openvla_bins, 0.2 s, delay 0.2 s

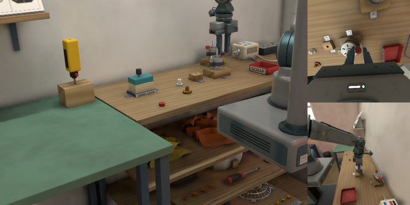R 287 -215 1532, 4 93 35, 88 -21 44, 26. Camera 1252, -4 -93 -35

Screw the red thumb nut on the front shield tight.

128 128 128 128 127 128 53
